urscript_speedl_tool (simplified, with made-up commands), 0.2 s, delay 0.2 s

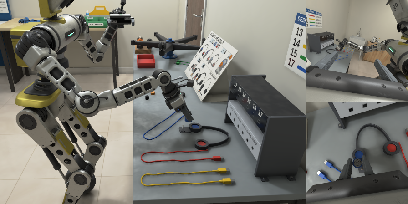R 157 554 959, 57 82 4, 6 1 -100, 29. L -159 274 1411, 15 7 -99, -99 -1 -15, 110. Base. Camera 616, 1 46 89, 100 -1 0

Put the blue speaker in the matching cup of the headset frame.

right: speedl(in_tool([0.036, 0.014, 0.044, -0.04, -0.03, -0.03]), a=5)
right: rq_move(210)
left: speedl(in_tool([0.000, 0.000, 0.000, 0.00, 0.00, 0.00]), a=5)
left: rq_move(0)
set_base([0.000, 0.000, 0.00])
